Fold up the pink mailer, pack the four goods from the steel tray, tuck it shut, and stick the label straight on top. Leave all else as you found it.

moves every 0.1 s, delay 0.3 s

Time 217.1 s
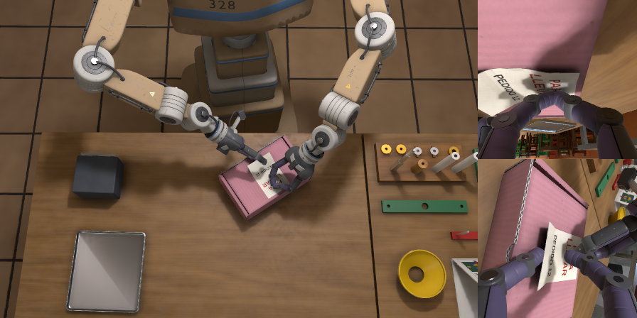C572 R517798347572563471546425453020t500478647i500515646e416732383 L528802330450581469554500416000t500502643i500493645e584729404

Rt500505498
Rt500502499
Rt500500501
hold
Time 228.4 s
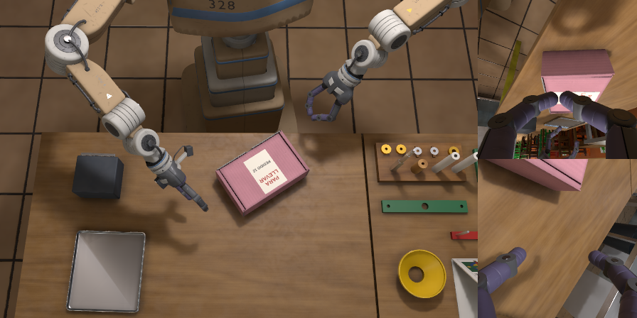C572 R474790315550574456555433450069t500457646i500543647e404720388 L554784376452582468555500417013t500517643i500488644e629715432

L511493514i500500499
L509494514t500498500
L508495512t500498500i500501500
L506496509i500501500
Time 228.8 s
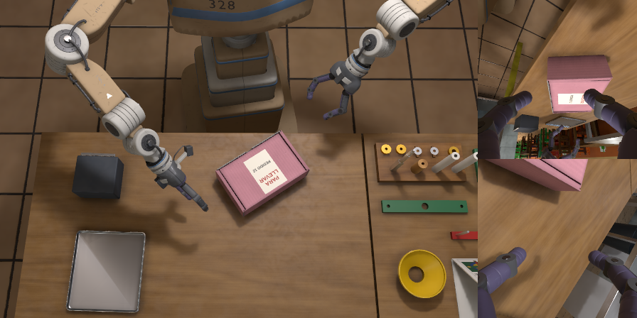C572 R474790315550574456555433450069t500457646i500543647e404720388 L559781383452582468555500417057t500537646i500464647e635715441

hold
Lt500499500i500501500
Li500501500
Li500501500
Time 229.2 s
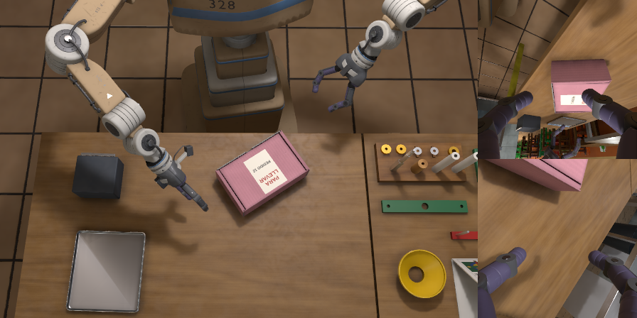C572 R474790315550574456555433450069t500457646i500543647e404720388 L562780387452582468555500417054t500535646i500465647e637715445

Li500502500
hold
L499498501i500501500
hold
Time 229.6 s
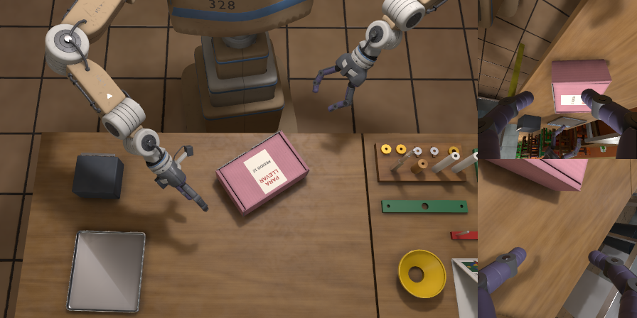C572 R474790315550574456555433450069t500457646i500543647e404720388 L562780387452582468555500417052t500535646i500466647e637715445

hold
hold
hold
hold
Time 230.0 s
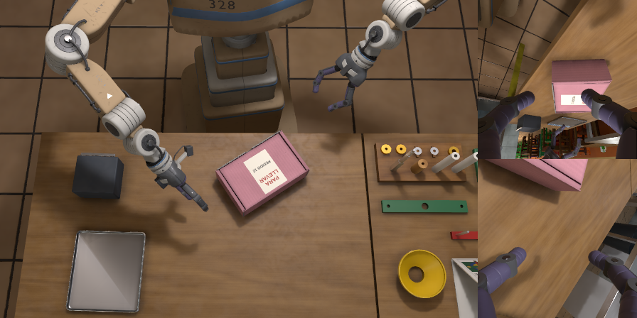C572 R474790315550574456555433450069t500457646i500543647e404720388 L562780387452582468555500417051t500535646i500467647e637715444

done
